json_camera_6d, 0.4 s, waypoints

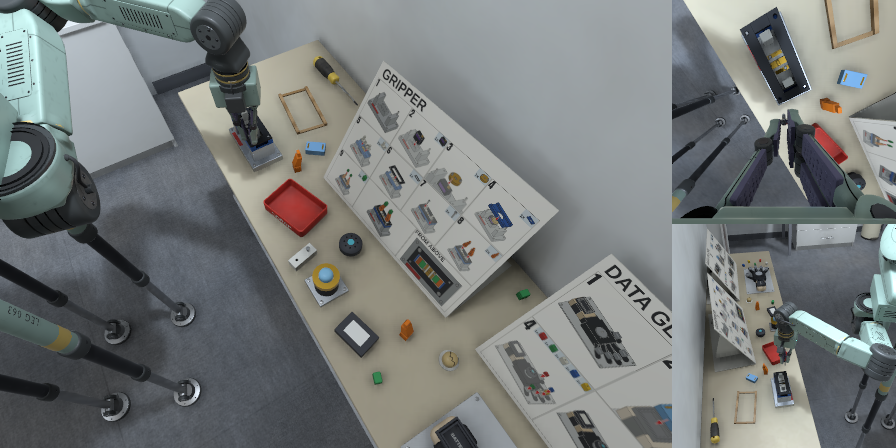R -187 -197 855, 0 50 87, 100 -7 4, 8. Base. Camera 784, 0 -49 -87
{"arm": {"position": [-0.187, -0.197, 0.855], "rotation": [-0.076, -0.864, 0.498, 0.997, -0.068, 0.035], "gripper": 0.008}, "base": [0.000, 0.000, 0.000]}

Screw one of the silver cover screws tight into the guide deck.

{"arm": {"position": [-0.194, -0.204, 0.879], "rotation": [-0.172, -0.858, 0.485, 0.985, -0.150, 0.084], "gripper": 0.000}, "base": [0.000, 0.000, 0.000]}
